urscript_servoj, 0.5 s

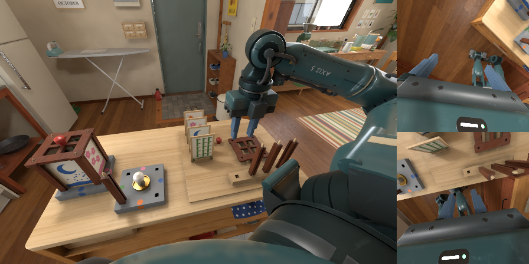R joints 116 86 -92 133 -72 105 73, 288 -330 261, 0 1 -100, -39 -92 -1, 38. L joints -5 116 23 109 120 -97 27, 352 385 342, 0 0 -100, 0 -100 0, 110. Torso joints 390. Base. Head -35 40. Camera 99 -49 528, 63 -44 -64, -57 -82 0
servoj([2.0201, 1.5087, -1.6115, 2.3270, -1.2580, 1.8364, 1.2657]) # right
rq_move(167) # right
servoj([-0.0805, 2.0190, 0.3982, 1.9036, 2.0971, -1.6881, 0.4754]) # left
rq_move(0) # left
set_torso([0.390])
set_base([0.000, 0.000, 0.0000])
set_head([-0.6099, 0.6967])

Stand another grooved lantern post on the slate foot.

servoj([2.0121, 1.8191, -1.7079, 2.3092, -1.4502, 1.8667, 0.9191]) # right
servoj([-0.0813, 2.0178, 0.3966, 1.9057, 2.0941, -1.6861, 0.4761]) # left
set_torso([0.391])
set_base([0.000, 0.000, -0.0003])
